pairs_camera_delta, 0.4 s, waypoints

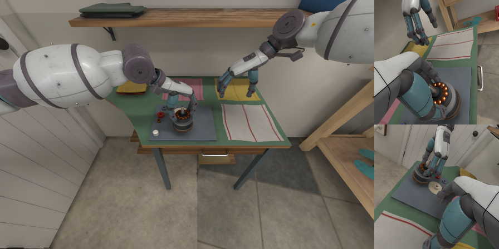R 208 -136 582, 0 68 74, -100 -6 6, 96, tips 21 -1 153, 34 116 155, 9 116 155. L -19 -46 559, 5 72 69, -82 42 -38, 56, tips 21 -18 154, 34 -95 155, 9 -95 155. Base. Head 0 48. Camera 1237, 0 -67 -74

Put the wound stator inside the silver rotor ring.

R: position x=+0 y=+0 z=+0 grip=+1 thumb thumb_x=+0 thumb_y=+0 thumb_z=+0 index index_x=+0 index_y=+0 index_z=+0 middle middle_x=+0 middle_y=+1 middle_z=+0 | L: position x=+0 y=+1 z=-1 grip=+3 thumb thumb_x=+0 thumb_y=+1 thumb_z=+0 index index_x=+0 index_y=-3 index_z=+0 middle middle_x=+0 middle_y=-3 middle_z=+0 | base forward=+0 left=+0 turn_left=+0.0 | head pan=-0.1 tilt=+0.0
